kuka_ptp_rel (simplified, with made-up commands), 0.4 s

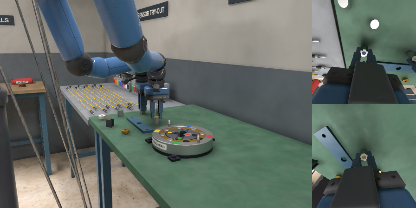R joints -43 35 50 0 -85 -25, 482 158 896, 0 0 -100, 92 -38 0, 22. L joints 13 13 83 0 -97 -26, 506 318 895, 0 0 -100, -23 -97 0, 22. Torso joints 799. Base. Camera -86 -719 1188, 53 82 -23, 84 -54 0

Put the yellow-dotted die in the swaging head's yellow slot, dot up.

R: PTP_REL {A1 0.22, A2 -1.05, A3 3.61, A4 0.06, A5 -2.61, A6 1.27}
R: GRIP(0.0)
L: PTP_REL {A1 -0.02, A2 -0.05, A3 0.10, A4 -0.01, A5 -0.04, A6 0.02}
L: GRIP(0.4)
